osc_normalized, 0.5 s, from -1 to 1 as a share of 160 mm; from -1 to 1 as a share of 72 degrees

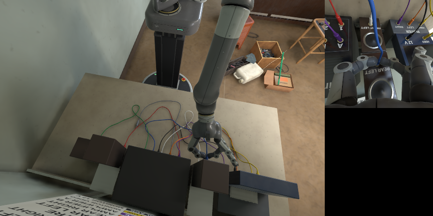R 750 322 202, 66 27 -70, -17 96 20, 4, tips 0 -15 158, 30 103 173, 0 11 159, -30 103 173. Base. Camera 876 158 863, -42 -10 -90, -22 98 0

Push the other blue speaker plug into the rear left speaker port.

[0.055, 0.000, 0.012, 0.000, 0.000, 0.000, 1.00, 0.000, 0.007, 0.000, 0.000, 0.000, 0.000, 0.000, 0.000, 0.000, 0.000, -0.044, 0.022, -0.001, 0.000, 0.001]
